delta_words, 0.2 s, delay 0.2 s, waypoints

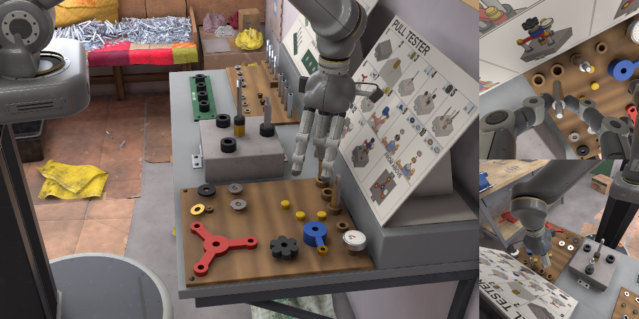R 178 589 941, -2 100 -4, -38 -4 -92, 13, tips 0 -20 176, 30 102 173, 0 16 178, -30 102 173. Camera 716, 0 55 84, 100 0 0

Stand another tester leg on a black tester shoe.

R left 70 up 40 away 40 ccw 10 close 12t500510496i500493503m500487494r500495502
